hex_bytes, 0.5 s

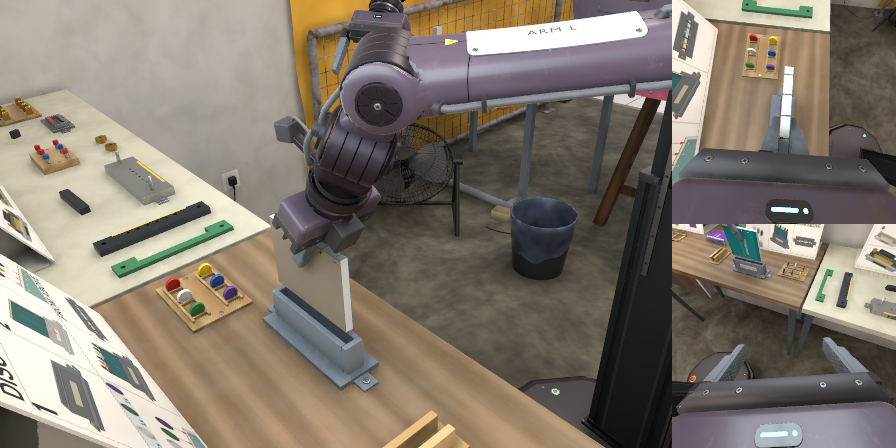R 32 319 1119, -36 66 -66, -90 -6 44, 110. L -65 395 601, -33 85 41, 78 0 62, 12. Base. Camera 1402, -4 51 86, 100 7 0

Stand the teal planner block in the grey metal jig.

80080080080080080000075F7F98FA800800800FFF800800800
